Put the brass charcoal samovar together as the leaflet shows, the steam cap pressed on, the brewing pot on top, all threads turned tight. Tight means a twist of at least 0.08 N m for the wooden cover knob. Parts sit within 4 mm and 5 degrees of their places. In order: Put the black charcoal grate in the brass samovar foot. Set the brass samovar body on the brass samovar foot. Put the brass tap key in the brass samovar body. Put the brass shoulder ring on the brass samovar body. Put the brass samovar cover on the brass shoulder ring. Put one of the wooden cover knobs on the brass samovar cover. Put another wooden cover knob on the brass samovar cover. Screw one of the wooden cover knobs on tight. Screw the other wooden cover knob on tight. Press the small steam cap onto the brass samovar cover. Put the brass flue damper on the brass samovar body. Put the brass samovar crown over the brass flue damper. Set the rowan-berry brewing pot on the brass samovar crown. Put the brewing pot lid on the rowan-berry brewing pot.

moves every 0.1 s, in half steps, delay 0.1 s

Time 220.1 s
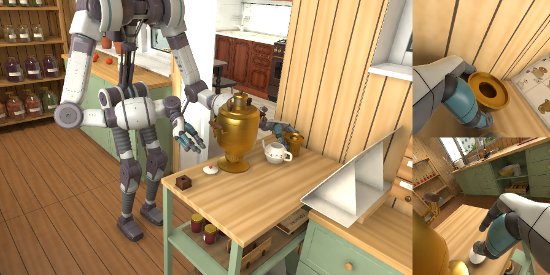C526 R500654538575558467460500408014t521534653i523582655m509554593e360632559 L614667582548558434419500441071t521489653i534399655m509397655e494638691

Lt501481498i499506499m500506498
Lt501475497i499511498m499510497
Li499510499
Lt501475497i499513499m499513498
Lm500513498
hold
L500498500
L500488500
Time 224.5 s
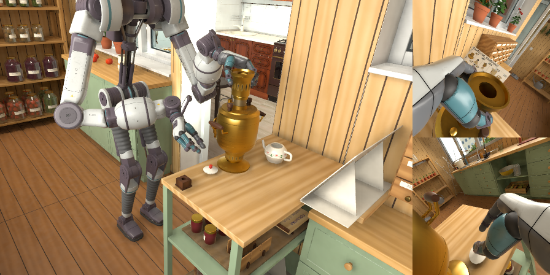C526 R500654538574558467460500408014t521534653i523582655m509554593e360632559 L540585550508558419401498490067t521486653i533400654m509398654e503633675

L498536499e487508525
L498538499e489508526
L498534499e489508522
L498528499e491508515
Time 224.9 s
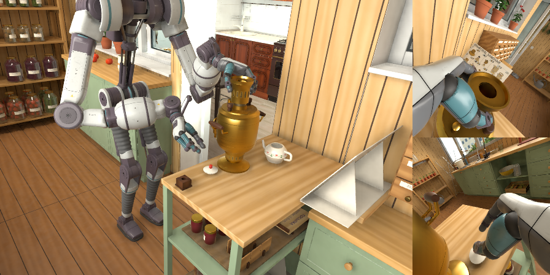C526 R500654538575558467460500408014t521534653i523582655m509554593e360632559 L539593549508558419401499490067t521486653i533400654m509398654e501635680

L499520502e492504514
L499518502e493504512
R500500500 L500512500e495502509
L500510500e497502505
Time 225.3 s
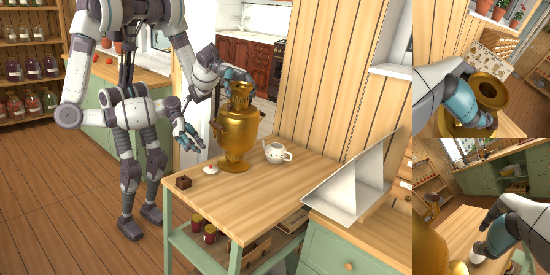C526 R500654538575558467460500408014t521534653i523582655m509554593e360632559 L539597549508558419401499490067t521486653i533400654m509398654e499636682

L500502500
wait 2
Lt501481498i500509499m499509499
Lt500493500i500503500m500503500
Lt500501500i500499500m500499500
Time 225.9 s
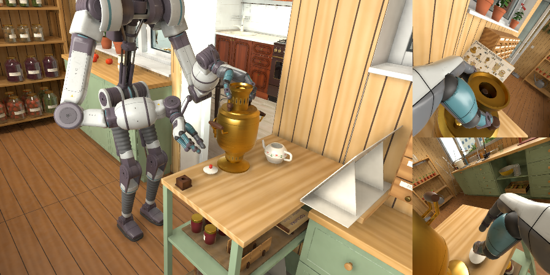C526 R500654538575558467460500408014t521534653i523582655m509554593e360632559 L539598549508558419401499490070t521488653i534399654m509397654e499636682

hold
Li500499500m500499500
Lt500501500i500499500m500499500
Lt500503500i500497500m500497500
Lt500506500i500492500m500493500
Lt500509500i500490500m500490500
Lt500507500i500492500m500493500
Lm500497500
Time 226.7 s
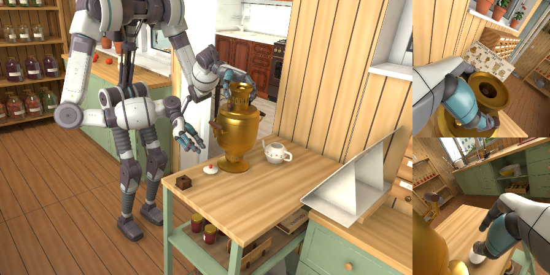C526 R500654538575558467460500408014t521534653i523582655m509554593e360632559 L539598549508558419401499490087t521496654i534390654m509388654e499636682

Lt500501500
hold
L499496509
L498492518
L495484535
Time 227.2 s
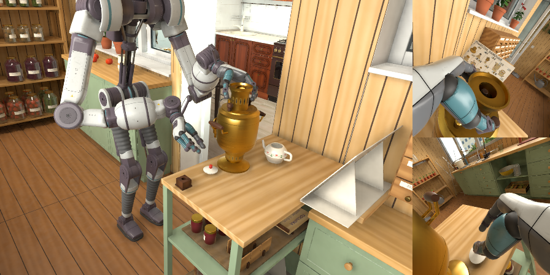C526 R500654538575558467460500408014t521534653i523582655m509554593e360632559 L539598550508558419401499490091t521498653i534387654m509387654e499636684

L494476548
L494470560e509496538
L494466560e515494537
L495458551e518492520
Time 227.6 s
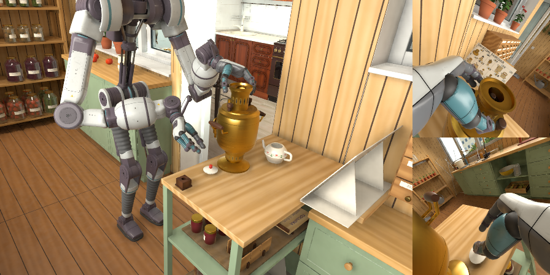C526 R500654538575558467460500408014t521534653i523582655m509554593e360632559 L538592561508558419401499490091t521498653i534387654m509387654e501635691

L496452537e521490501
L498464518
hold
hold
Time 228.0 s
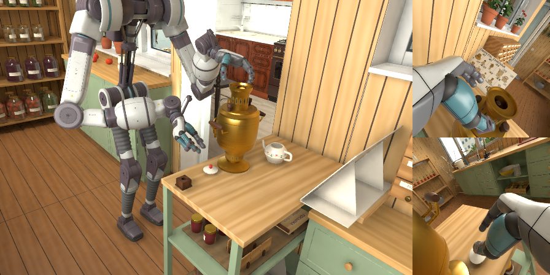C526 R500654538575558467460500408014t521534653i523582655m509554593e360632559 L537585567508558419401499490091t521498653i534387654m509387654e504634691

L500498500
L501500503t500502500i500497500m500498500
L509510505500502500500t500505500i500494500m500494500
L517522510503504499500t500508500i500491500m500491500
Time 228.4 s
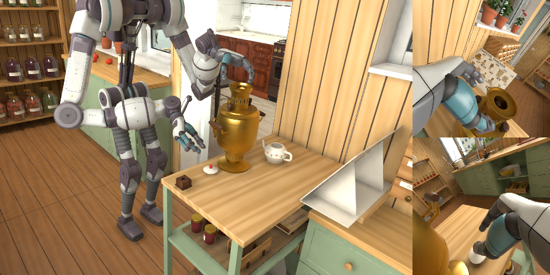C526 R500654538575558467460500408014t521534653i523582655m509554593e360632559 L537585568507558419401499490093t521499653i534386655m509386654e504634692

L534542521505508499500t500510499i500490500m500489500
L548560529507510500500t500510498m500489500e513486586
L559574534507512500500t500508498i499496500m500492500e517478599
L562578536510514499500t500505499i500496499
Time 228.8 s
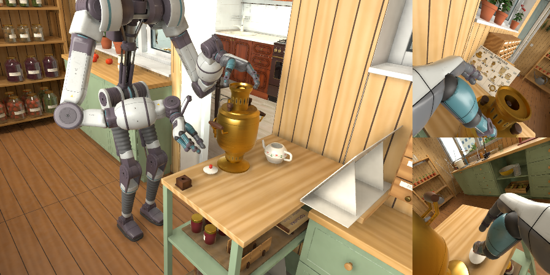C526 R500654538575558467460500408014t521534653i523582655m509554593e360632559 L545595572503561421400499496117t521510652i534374654m509372654e506631707

L562578536510514499500i500496499
L563578531508514498500
L563580524508514498500e521464569
L565580516510514499500
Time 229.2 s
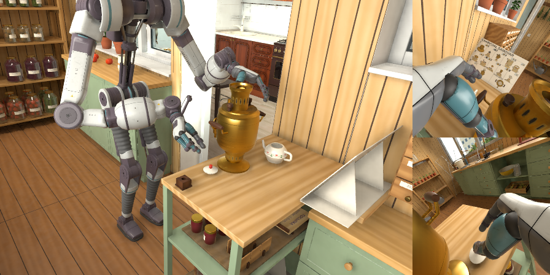C526 R500654538575558467460500408014t521534653i523582655m509554593e360632559 L557611579496567425400500506119t521514652i534370653m509370654e510625724

L565580505510514499500
L564582495510514499500
L565580486508514498500
L567578478508514498500
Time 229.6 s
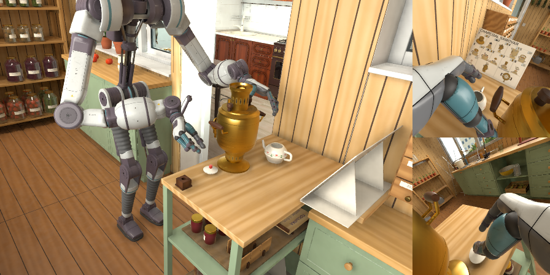C526 R500654538574558467460500408014t521534653i523582655m509554593e360632559 L570628579488572431401500517119t521514652i534370653m509370654e517619727

L566580472510514499500e543480472
L565578470510514499500e545480464
L564576469508512498500e539484458
L558570470508510498500
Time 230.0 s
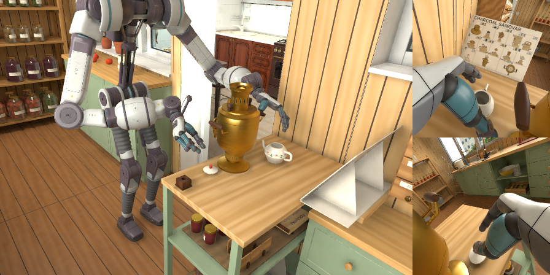C526 R500654538574558467460500409014t521534653i523582655m509554593e360632559 L584645574482576438404499527119t521514652i534370653m509370654e526615720

L542552477507508497500
L527532486504506498500
L513516494
hold
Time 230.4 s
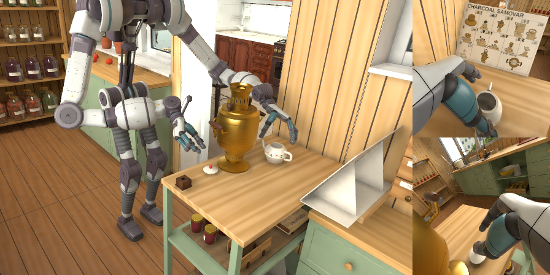C526 R500654538574558467460500409014t521534653i523582655m509554593e360632559 L592655570479579442406499533119t521514652i534370653m509370654e529614715

hold
hold
hold
hold
hold
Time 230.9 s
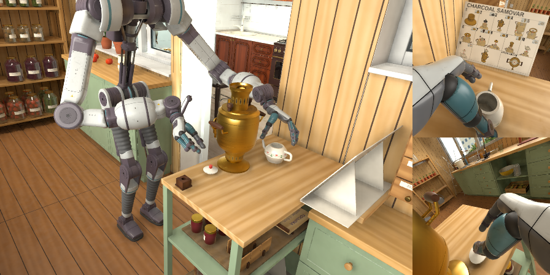C526 R500654538575558467460500408014t521534653i523582655m509554593e360632559 L592655570479579442405499532119t521514652i534370653m509370654e529614715

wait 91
L497518493t500497501i500503501m500503500
L496538488t500499500i500501500m500501500
L495550485
L496544484501500498500i500499500
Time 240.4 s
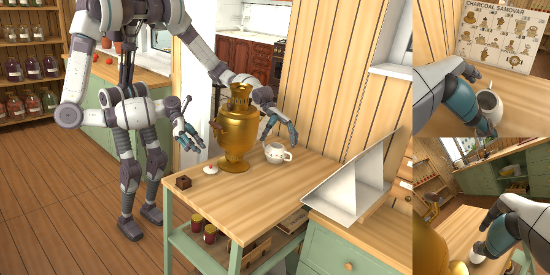C526 R500654538574558467460500408014t521534653i523582655m509554593e360632559 L591660568479579442405499533119t521512652i534372654m509371654e527616712

L497540486
L496534488
L497524493
L498512496
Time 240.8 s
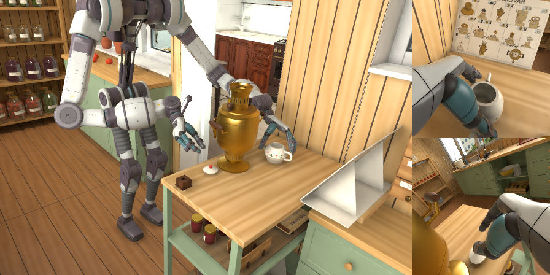C526 R500654538574558467460500408014t521534653i523582655m509554593e360632559 L590668565479579442406499533119t521513652i534371654m509371654e525619708

L501506498
hold
L500500500
hold
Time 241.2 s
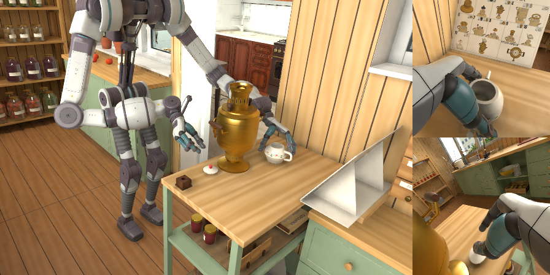C526 R500654538575558467460500408014t521534653i523582655m509554593e360632559 L590669565480579442405500532119t521513652i534371654m509371654e525619708

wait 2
Lt500493501i500501500m500502500
Lt500490502i500505501m500505500
Lt500488501i500508500m500508500
Lt500488500i500510500m500510500
Lt500492500i500510500m500511500
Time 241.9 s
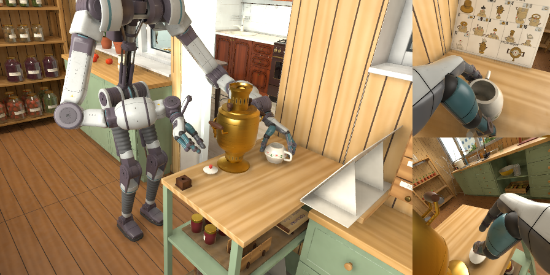C526 R500654538575558467460500408014t521534653i523582655m509554593e360632559 L590669565480579442405500532104t521502653i534378655m509377654e525619708

Lt500504500i500510500m500511500
Lt501490501i500503501m500503500
Lt501477501i499505501m500504500
Lt501465500i499506501m500506500
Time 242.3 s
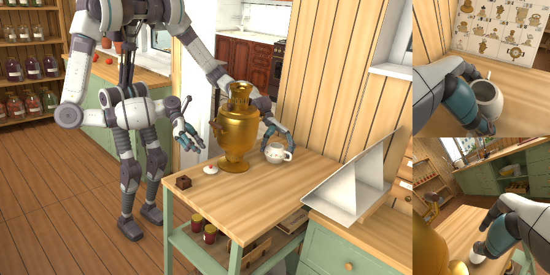C526 R500654538575558467460500408014t521534653i523582655m509554593e360632559 L590669565480579442405499533098t521502653i534384655m509384654e525619708

Lt501471500i499511501m500511500
Lt501474500m500513500
Li499513502
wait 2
L500488500
L500474500
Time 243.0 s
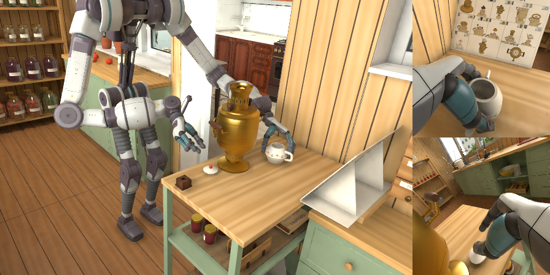C526 R500654538575558467460500408014t521534653i523582655m509554593e360632559 L590669565480579442405499532096t521498653i534382655m509381654e525619708

L501448491500504500500e523478505
L497428482500510500500e538468500
L497412463500518500500e552456487
L494412449500526500500e560450471
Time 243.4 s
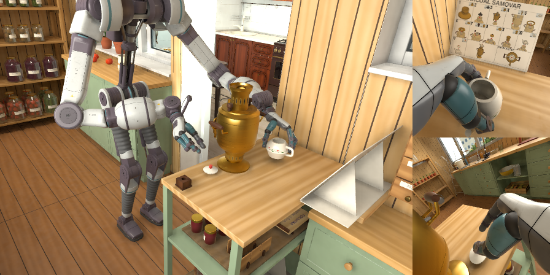C526 R500654538575558467460500408014t521534653i523582655m509554593e360632559 L590657563477579443407500537096t520498653i534382655m509381654e532613708

L495402439500532500500e563446459
L496400437500532500500e559446449
L494404438499532502500
L494400438499532502500
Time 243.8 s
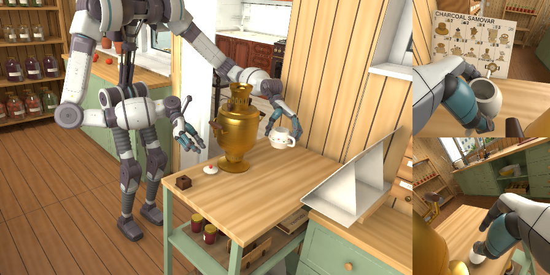C526 R500654538574558467460500409014t521534653i523582655m509554593e360632559 L588639550466579450417499555096t520498653i534382655m509381654e543603698

L494400438500532500500
L495402436500532500500
L495404436500530500500
L495402436499530502500
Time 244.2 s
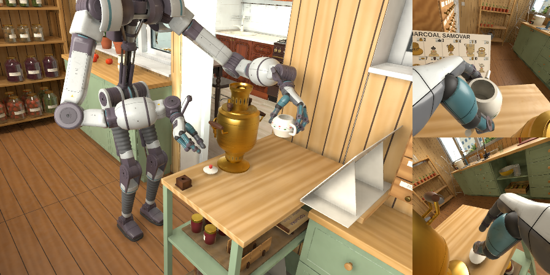C526 R500654538574558467460500409014t521534653i523582655m509554593e360632559 L586619538455579459432499573096t520498653i534382655m509381654e551593682

L495402436500530500500
L494404438500532500500
L492404436500532500500
L492404436500530500500
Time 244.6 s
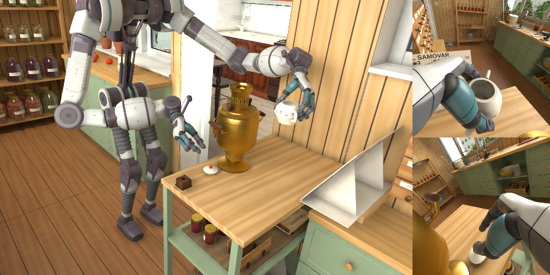C526 R500654538574558467460500409014t521534653i523582655m509554593e360632559 L585599525446579470450499587096t520498653i534382655m509381654e554581661

L489406442498530499500t503474500
L486412449498530499500
L478424468500528500500
L467436485500528500500
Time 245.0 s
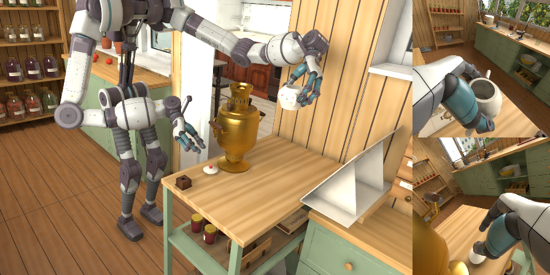C526 R500654538574558467460500409014t521534653i523582655m509554593e360632559 L582581513441578482471500596096t521498653i534382655m509381654e554566642

L458452507501530498500e501466475
L449464525500530500500e505482496
L440478548500530500500
L430490565500532500500
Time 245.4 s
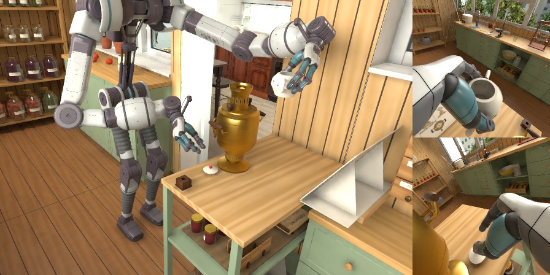C526 R500654538575558467460500408014t521534653i523582655m509554593e360632559 L572571516439579495492500600096t521498653i534382655m509381654e555563641

L423498572502532501500
L421498576501532503500
L421498576501530503500
L421500576502530501500e503530544
